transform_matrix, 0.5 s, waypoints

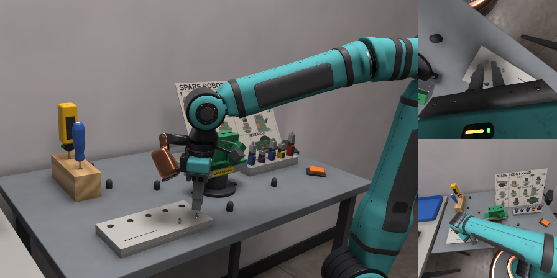R 248 392 63, 0 0 -100, -78 63 0, 18. Camera -465 864 474, 79 -54 -29, -55 -83 7
matrix: -0.630 -0.777 0.003 0.248 -0.777 0.630 0.003 0.392 -0.004 -0.001 -1.000 0.063; gripper: 0.018

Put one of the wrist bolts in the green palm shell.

matrix: -0.630 -0.777 0.003 0.248 -0.777 0.630 0.003 0.392 -0.004 -0.001 -1.000 0.039
